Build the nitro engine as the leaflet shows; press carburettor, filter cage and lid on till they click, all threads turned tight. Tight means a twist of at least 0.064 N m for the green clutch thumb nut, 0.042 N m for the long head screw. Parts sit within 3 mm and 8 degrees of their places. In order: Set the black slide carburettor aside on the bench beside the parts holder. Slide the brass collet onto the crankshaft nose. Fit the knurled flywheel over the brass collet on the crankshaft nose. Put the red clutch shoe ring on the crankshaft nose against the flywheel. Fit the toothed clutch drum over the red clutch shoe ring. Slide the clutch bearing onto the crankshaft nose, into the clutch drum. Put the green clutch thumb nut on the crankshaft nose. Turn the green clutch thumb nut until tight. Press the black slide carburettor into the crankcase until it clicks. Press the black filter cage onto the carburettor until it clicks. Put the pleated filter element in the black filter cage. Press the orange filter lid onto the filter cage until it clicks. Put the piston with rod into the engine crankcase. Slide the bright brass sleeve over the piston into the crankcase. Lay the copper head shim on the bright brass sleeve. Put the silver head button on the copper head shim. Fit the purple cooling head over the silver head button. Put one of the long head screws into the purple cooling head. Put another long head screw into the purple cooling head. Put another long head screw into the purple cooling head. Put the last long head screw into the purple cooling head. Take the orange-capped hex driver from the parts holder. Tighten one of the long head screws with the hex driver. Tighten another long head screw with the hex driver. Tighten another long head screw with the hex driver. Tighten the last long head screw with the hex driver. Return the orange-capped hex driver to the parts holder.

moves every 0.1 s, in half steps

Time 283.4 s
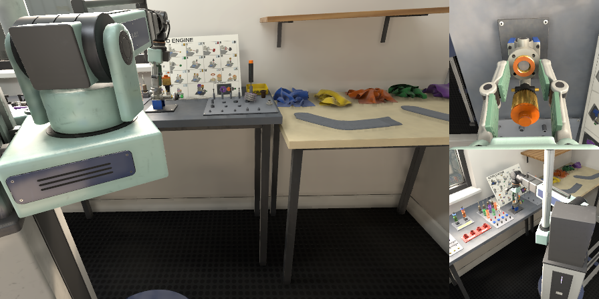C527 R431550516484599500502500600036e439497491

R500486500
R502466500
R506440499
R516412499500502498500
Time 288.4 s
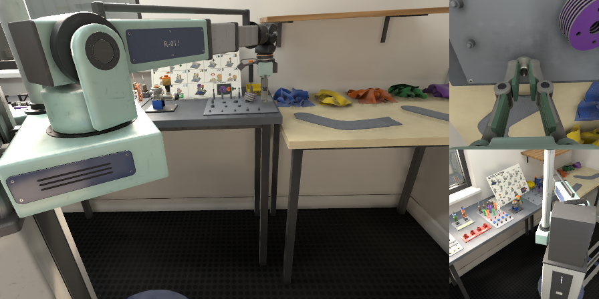C527 R536566510501600500503500600011e521509490

R362438506
R352438507
R348436507500500502500
R346436507
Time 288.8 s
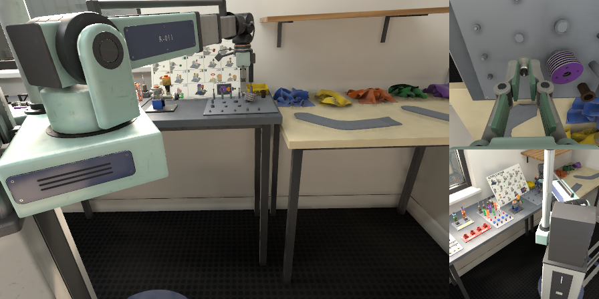C527 R515556511501600500503500600011e502501489

R346434507
R346434507
R346434507
R346436507
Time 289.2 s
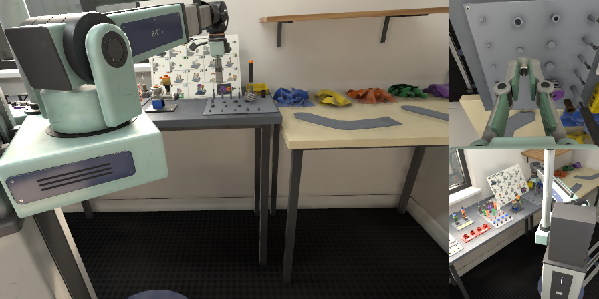C527 R491546513501600500503500600011e482492489

R346436507
R346436507
R346434507
R346434507
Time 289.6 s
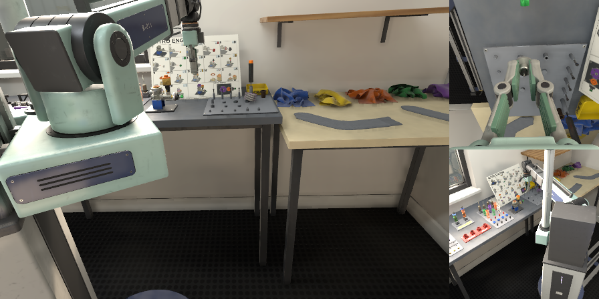C527 R467536514501600500503500600011e462484490

R346436507
R350440507
R360460508
R378488507
